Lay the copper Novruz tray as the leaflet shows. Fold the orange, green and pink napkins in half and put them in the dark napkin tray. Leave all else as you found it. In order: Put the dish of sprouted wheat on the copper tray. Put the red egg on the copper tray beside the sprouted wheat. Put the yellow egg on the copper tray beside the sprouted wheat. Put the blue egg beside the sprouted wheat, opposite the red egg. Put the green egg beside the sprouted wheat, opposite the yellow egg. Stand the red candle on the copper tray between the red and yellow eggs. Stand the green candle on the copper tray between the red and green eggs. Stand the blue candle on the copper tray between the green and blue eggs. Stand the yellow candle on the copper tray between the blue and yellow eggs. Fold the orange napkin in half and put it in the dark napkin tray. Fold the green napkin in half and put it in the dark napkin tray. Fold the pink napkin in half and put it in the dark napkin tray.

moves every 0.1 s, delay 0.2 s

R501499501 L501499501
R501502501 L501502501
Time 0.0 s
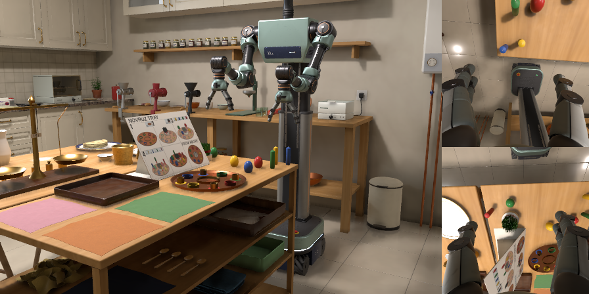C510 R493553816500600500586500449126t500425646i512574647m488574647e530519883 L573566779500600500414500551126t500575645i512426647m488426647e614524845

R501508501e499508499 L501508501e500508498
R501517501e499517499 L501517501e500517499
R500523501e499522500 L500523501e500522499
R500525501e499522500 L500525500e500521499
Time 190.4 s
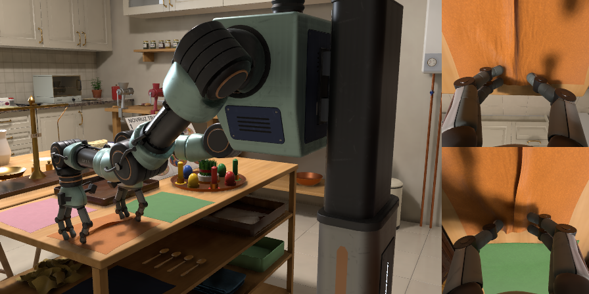C510 R427617569499600498416500554040t500471646i512527647m488528646e501553540 L398617527502600502584500446038t500528646i512473647m488472646e455551472

Rt500516494i500487496m500488497 L502502499t500485495i500512497m500512497
Rt500507499i500493499m500493500 Lt500507503i500496502m500498502
R501499499500500500500t500500502i500499501m500499501 L501499499500500500500m500493504
Rt500499502i500499501m500499501 Li500491503m500491504
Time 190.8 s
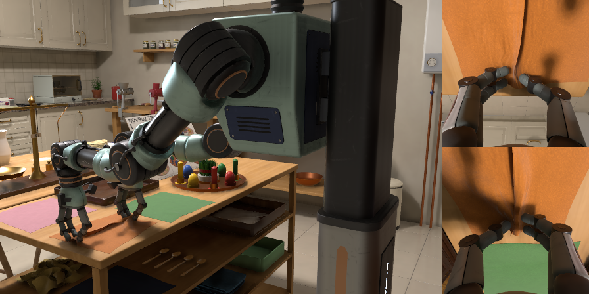C510 R427618569499600497416501554013t500486641i512515644m488518643e501553540 L398618527502600502584499446013t500513641i512484644m488482644e455551472

Rt500501501 L501500499t500506501i500494501m500492503
R501499500t500502500i500497500m500498500 Lt500504500i500495501m500492502
Rt500503500m500498501 Lt500502500
Rt500501500 Li500499500m500492502
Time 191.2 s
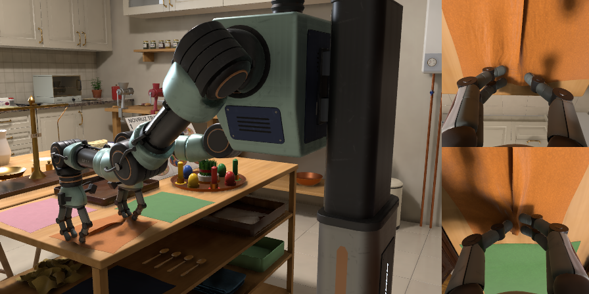C510 R427618569499600498416500554010t500487643i512513644m488516644e501553540 L398617527502600502584499446030t500525646i512476647m488478646e455551472

Rt500499501i500500501 Lt500499500i500501500
Rm500500501
Rt500498501i500501501m500501501 Lm500494501
Rt500498501
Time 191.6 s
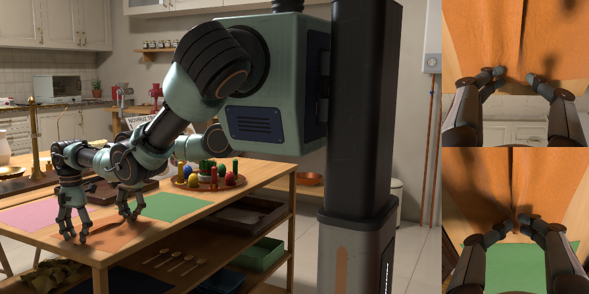C510 R427617569499600498416500554008t500488643i512512645m488514645e501553540 L398617527502600502584499446034t500526646i512474647m488475647e455551472

hold
Rt500498501i500501501m500502501
Rt500501500i500499500m500500501 Lm500496501
R501501499t500508497i500494498m500495499
R501502499t500516493i500487495m500488496
Rt500520490i500484493m500484494
R501502499i500486494m500485494 Lm500497501
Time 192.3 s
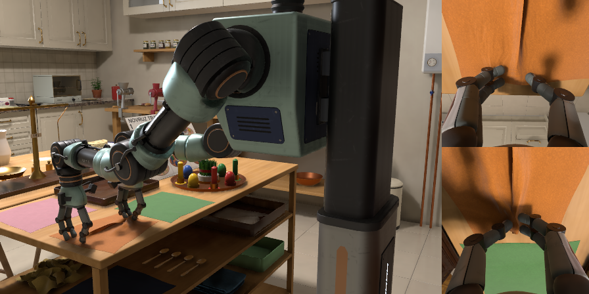C510 R427617569499600498416500554007t500488644i512511646m488513645e501553540 L398617527502600502584499446034t500526646i512475647m488474647e455551472

R501502500t500515492
Rm500488495
Ri500487494
R501503500 Lm500498501
hold
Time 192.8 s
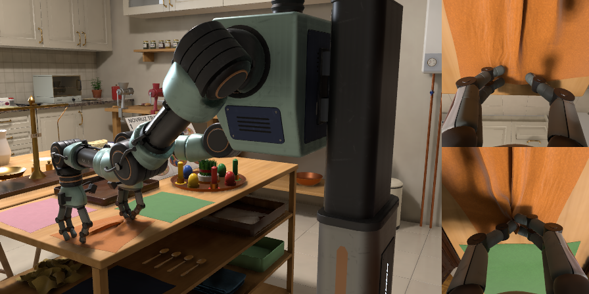C510 R427618569499600497416500554000t500494642i512506644m488508644e501553540 L398617527502600502584499446034t500526646i512475647m488474647e455551472

hold
Lm500499501
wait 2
L501501499m500499501
L501499499
L501497499
L501495499m500500501
L501492499m500501500
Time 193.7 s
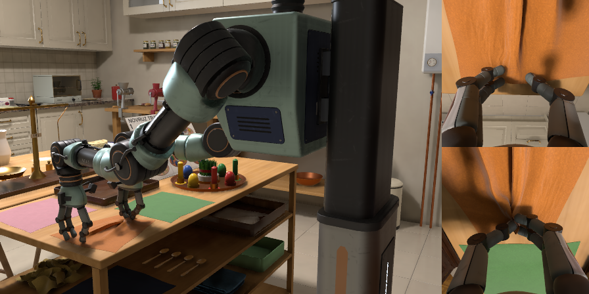C510 R427618569499600498416500554000t500494642i512506644m488508644e501552540 L398617526502600502584499446034t500526646i512475647m488474647e455551472

L502491499t500504500i500497500m500498499
L505493499t500507500i500493500m500494499
L507496497500500501500t500503500i500497500m500498499
L508499496501500501500t500509500i500491500m500491500
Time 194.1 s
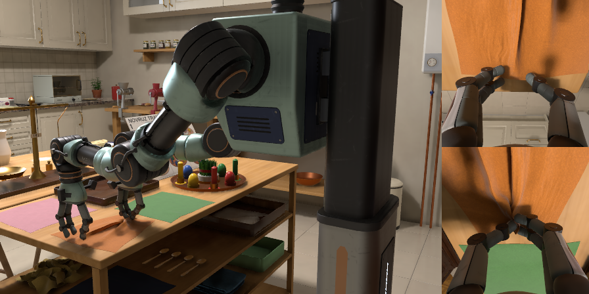C510 R427618569499600498416500554000t500494642i512506644m488508644e501552540 L399614526502600502584499446037t500528646i512474647m488473647e456552471

L509499496t500503500i500496500m500497500
L509499497t500511500i500489500m500489500
L507500498t500503500i500497500m500497500
L505500499t500510500i500490500m500490500
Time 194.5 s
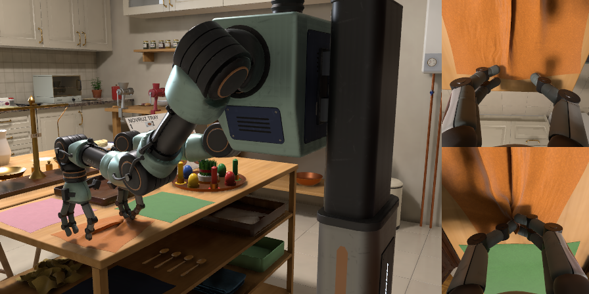C510 R427618569499600498416500554000t500494642i512506644m488508644e501552540 L402613525501600503584500446051t500535646i512466647m488467647e460556470

L503500499
hold
L501499499
hold
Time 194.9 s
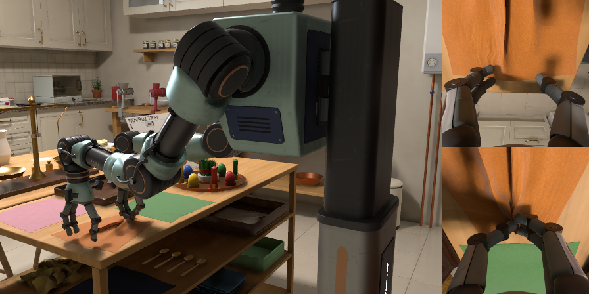C510 R427618569499600498416500554000t500494642i512506644m488508644e501552540 L404614524501600503584500446071t500545646i512457647m488457647e463558470

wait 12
L500500500
hold
hold
L500499500
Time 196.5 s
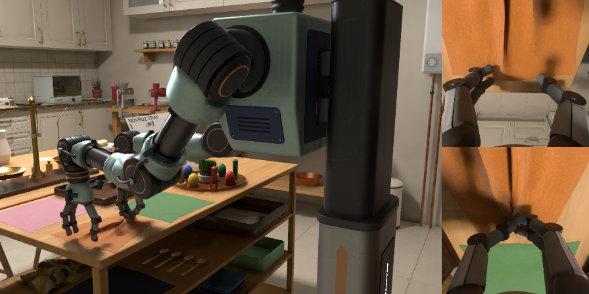C510 R427618569499600498416500554000t500494642i512506644m488508644e501552540 L404614524501600503584500446073t500546646i512455647m488456647e463558470

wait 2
L501500502501500501500
L501501504
L501503505
L500505505500500501500
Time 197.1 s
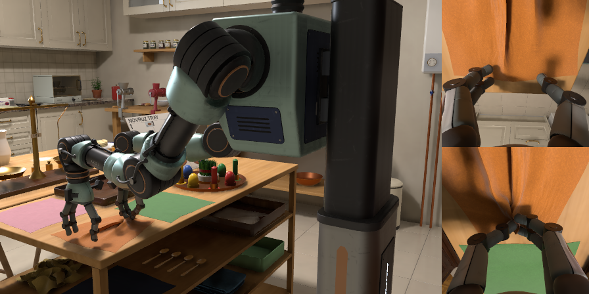C510 R427618569499600498416500554000t500494642i512506644m488508644e501552540 L404614525501600503584501446073t500546646i512455647m488456647e463558470

L500505503
L500504501
hold
hold
